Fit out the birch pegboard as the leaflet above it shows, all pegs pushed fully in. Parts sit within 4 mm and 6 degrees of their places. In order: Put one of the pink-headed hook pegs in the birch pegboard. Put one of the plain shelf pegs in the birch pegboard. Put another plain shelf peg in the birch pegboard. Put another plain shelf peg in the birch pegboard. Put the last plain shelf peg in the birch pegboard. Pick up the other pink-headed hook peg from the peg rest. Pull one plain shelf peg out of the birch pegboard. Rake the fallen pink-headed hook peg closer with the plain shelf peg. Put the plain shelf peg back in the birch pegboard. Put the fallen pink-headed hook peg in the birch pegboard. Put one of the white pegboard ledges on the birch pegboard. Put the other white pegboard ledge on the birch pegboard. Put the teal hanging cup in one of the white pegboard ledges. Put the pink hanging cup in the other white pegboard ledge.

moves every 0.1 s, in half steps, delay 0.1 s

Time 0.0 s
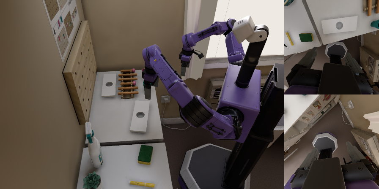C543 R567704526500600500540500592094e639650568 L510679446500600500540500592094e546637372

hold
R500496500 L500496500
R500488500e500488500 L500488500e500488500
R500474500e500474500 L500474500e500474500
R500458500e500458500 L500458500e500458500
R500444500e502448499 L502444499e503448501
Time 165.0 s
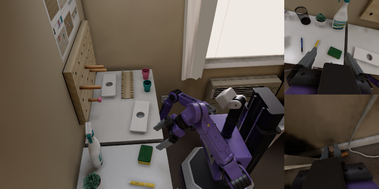C543 R529898598489564576599512504018e562783552 L513696386429571496494500600094e597717350

R497506483497498494500
R499502479496498493500
R499500476496498493500
R499498476496498493500
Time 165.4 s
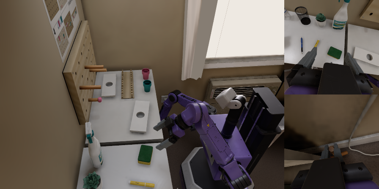C543 R529899595490566575599510506018e561784551 L513696386429571496494500600094e597717350

R499500476
R500500477497498494500
R502500476497498494500
R503498477
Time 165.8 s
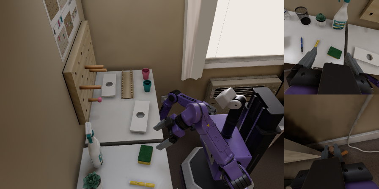C543 R529899591491567573600506507018e560782550 L513696386429571495494500600094e597717350

R506498477499498496500
R507500479
R506500477
R507500476499498499500
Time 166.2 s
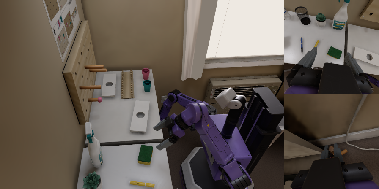C543 R530899588492568573600504508018e559782549 L513696386429571495494500600094e597717350

R507500479499498499500
R510500479497498497500
R507500479
R507500479500498497500
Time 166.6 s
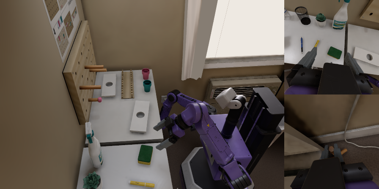C543 R531899583492569572600503509018e559781548 L513696386429571495494500600094e597717350

R507500479500498497500
R507500485
hold
hold
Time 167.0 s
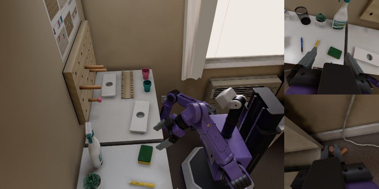C543 R532899581492569572600502510018e558780548 L513696386429571496494500600094e597717350

hold
hold
hold
hold
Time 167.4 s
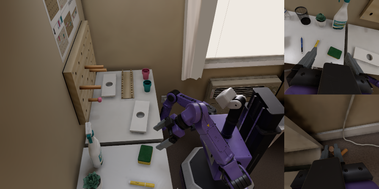C543 R532899581492569572600502509018e558780548 L513696386429571496494500600094e597717350

hold
hold
R504500493500498500500
R510500485
R516498479
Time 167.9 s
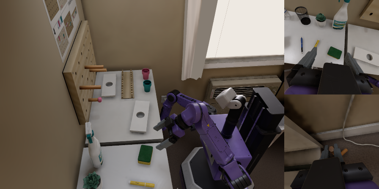C543 R532899580492569572599502510018e558780548 L513696386429571496494500600094e597717350

R517498478500498500500
R519498476
R517500478500498500500
R519500476500498500500
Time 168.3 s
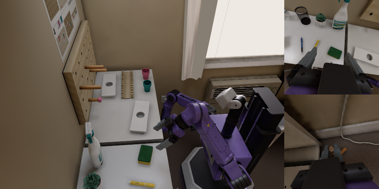C543 R536899576491569572599502511018e557779547 L513696386429571496494500600094e597717350

R517500478500496500500
R520500478500496500500
R519500479500496500500
R519500479500494500500
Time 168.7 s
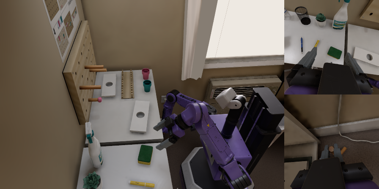C543 R538899572489569571599502513018e556779546 L513696386429571496494500600094e597717350

R519500479500494500500
R521500479500494500500
R520500480500496500500
R521500482500496500500
